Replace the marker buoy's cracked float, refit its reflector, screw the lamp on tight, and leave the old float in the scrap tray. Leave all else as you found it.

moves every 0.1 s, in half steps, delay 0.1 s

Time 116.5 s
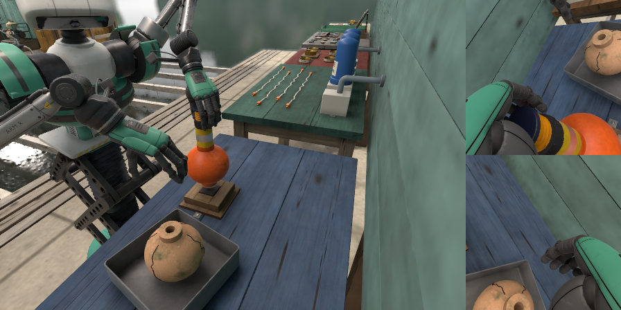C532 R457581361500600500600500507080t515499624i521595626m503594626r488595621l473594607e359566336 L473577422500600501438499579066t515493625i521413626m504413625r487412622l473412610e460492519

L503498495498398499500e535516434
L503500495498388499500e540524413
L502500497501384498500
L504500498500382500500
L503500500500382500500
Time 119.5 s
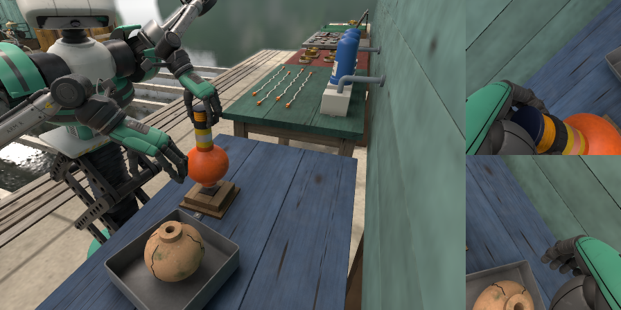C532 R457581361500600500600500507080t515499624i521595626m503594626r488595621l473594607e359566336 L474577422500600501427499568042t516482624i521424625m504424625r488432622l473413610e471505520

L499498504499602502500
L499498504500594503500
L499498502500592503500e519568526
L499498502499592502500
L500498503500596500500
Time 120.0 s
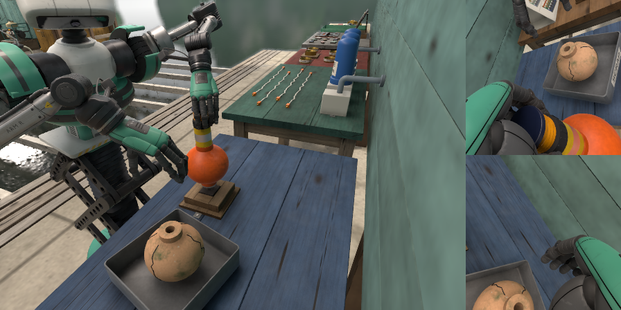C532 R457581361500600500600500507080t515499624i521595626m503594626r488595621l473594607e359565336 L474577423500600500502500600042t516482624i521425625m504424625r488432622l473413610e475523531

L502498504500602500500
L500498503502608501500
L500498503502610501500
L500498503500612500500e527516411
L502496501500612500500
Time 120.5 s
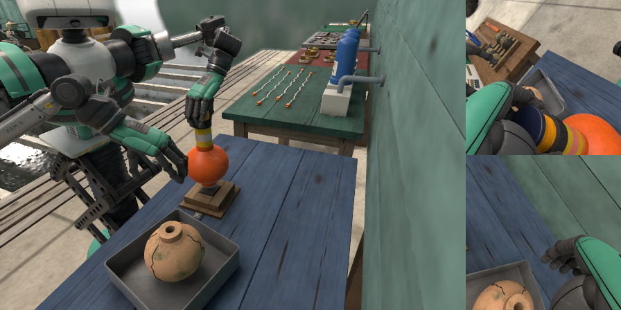C532 R457581361500600500600500507080t515499624i521595626m503594626r488595621l473594607e359565336 L475578424500600501574500567042t516482624i521425625m504424625r488432622l473413610e481530521

L502496501500604500500t501467490i500521495m501513497e513502406
L502496501500586500500t500474493i500518496m501510497l500498499
L500496503500572500500t498470491i500519495m501511497
L500496503501568498500t497466490i500521495m501512497l500499500e498494437
L500496503501570498500t496464489i500522495
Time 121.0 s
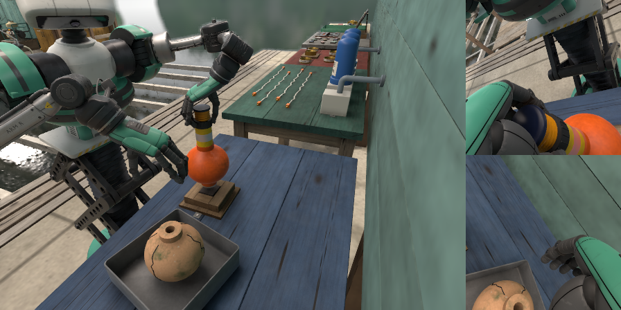C532 R457581361500600500600500507080t515499624i521595626m503594626r488595621l473594607e359565336 L475578424500600500600500495042t521482624i521425625m503426625r488432622l473414610e484532501

L502496501501568498500t494464489
L502496501502564501500t491465488i500523494
L500496503503556500500t488466489e491490457
L500496503501544498500
Lt484466489e494484484
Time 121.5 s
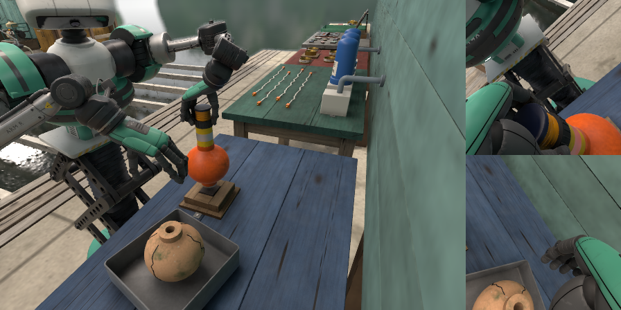C532 R457581361500600500600500507080t515499624i521595626m503594626r488595621l473594607e359565336 L476577424500600501583500445040t527481624i520424626m502427625r488432622l473412610e482530487

L499496502500512500500t482466488
hold
Lt479466488i501524494
Lt487470491i501519496m502509497
Lt494490498i501508499m501503499
L499494502t500501500i500499500m500499500
Lt499501500i500499500r500498500l500499500
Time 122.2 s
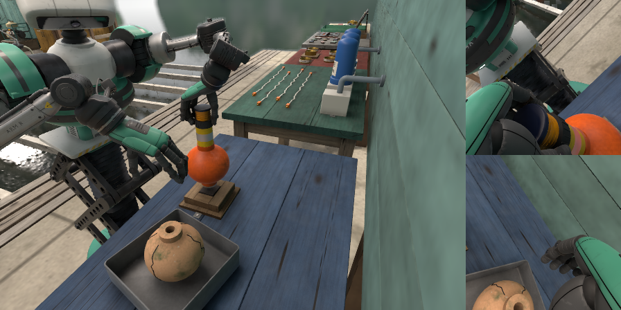C532 R457581361500600500600500507080t515499624i521595626m503594626r488595621l473594607e359566336 L476577424500600501582501442041t529481624i520423626m502427625r488432622l473412610e482530486

Lt499501500i500498500m500498500r500497500l500498499
Lt499501500i500498500m500498500r500497500l500497499
L500498500500500500500t500503500i500496500m500497500r500496500l500495498
L500492500500490500500t494509500i500491500m501492500r500487500l500493497
L500482500500476500500t491513500i501487500m502487500r500483500l499488495
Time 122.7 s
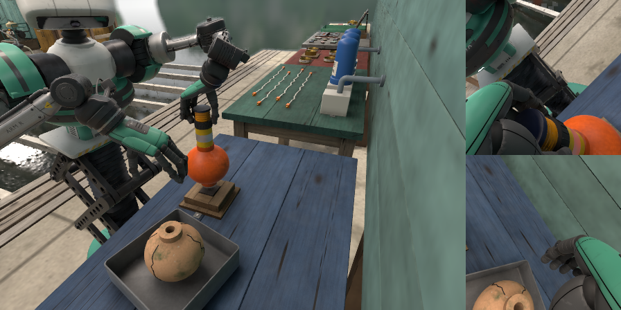C532 R457581361500600500600500507080t515499624i521595626m503594626r488595621l473594607e359566336 L476577424500600501581501441050t528485624i520419626m502422626r488427622l473409609e482529486

L499466502500454500500t490515500i501485500m502484500r500480500l499489495
L496450502498432499500t493512500i501489500m501487500r500486500e503480547
L496434502500412497500i501496500l499494497e501470567
L495428504500404500500e496466578
L501448513499424502500t499503500i500499500m500497500r500496500e495476573
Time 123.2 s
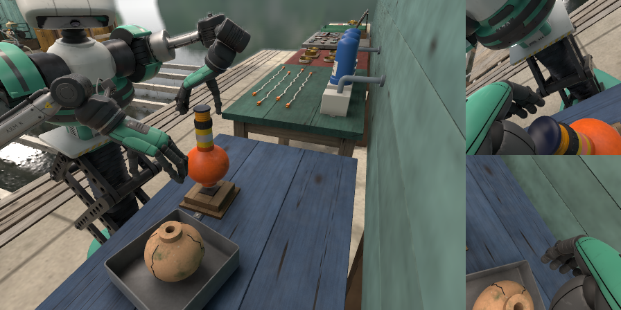C532 R457581361500600500600500507080t515499624i521595626m503594626r488595621l473594607e359565336 L475567424501600501598499482085t516503624i521402626m504404626r488404622l472399604e482525495

L511472525499456502500l500499499e496492561
L524488546500468500500e496504564
L534484563500464500500e490504583
L538482581500454500500l500500501e482508600
L542480589500450500500l500501501e474512605
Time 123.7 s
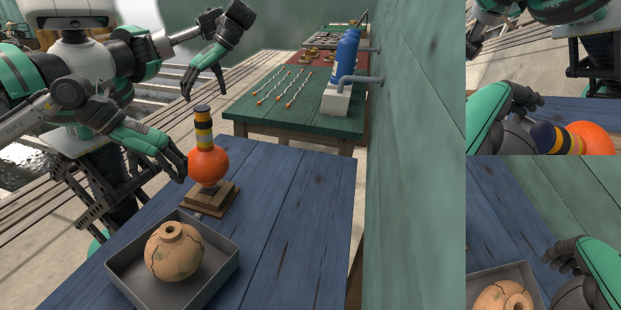C532 R457581361500600500600500507080t515499624i521595626m503594626r488595621l473594607e359566336 L480558434500600501594500533090t515506624i521401626m504401626r487400622l472396602e480524519

L544478593500448500500l501503502e467512602
L544480590500448500500l501503502
L541480583500452500500l500503502
L539480577500456500500l500502501
L530486561501466498500
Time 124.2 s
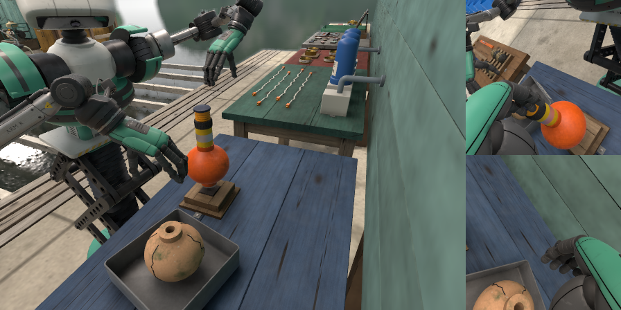C532 R457581361500600500600500507080t515499624i521595626m503594626r488595621l473594607e359566336 L490554455500600500573500568090t515506624i521401626m504401626r487400622l472399604e473527538

L519490543501476498500
L509494521
L503496507502496501500
hold
L501500498500500500500
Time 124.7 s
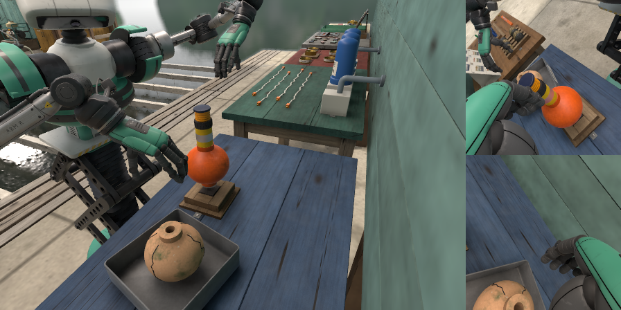C532 R457581361500600500600500507080t515499624i521595626m503594626r488595621l473594607e359566336 L494552464500600501559500580090t515506624i521401626m504401626r487400622l473402606e468530546

hold
hold
hold
hold
hold
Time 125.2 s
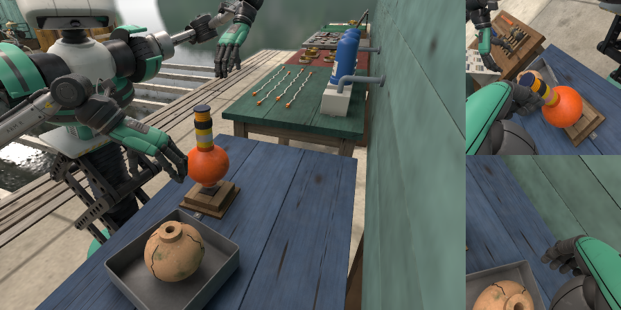C532 R457581361500600500600500507080t515499624i521595626m503594626r488595621l473594607e359566336 L495552464500600500559500580090t515506624i521401626m504401626r487400622l473402606e468530546

hold
hold
hold
hold
hold
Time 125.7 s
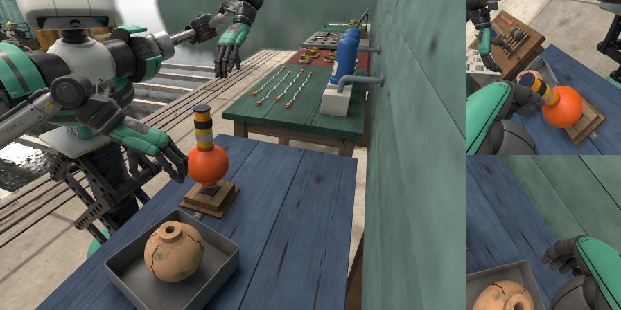C532 R457581361500600500600500507080t515499624i521595626m503594626r488595621l473594607e359566336 L495552464500600500559500580090t515506624i521401626m504401626r487400622l473402606e468530546

done
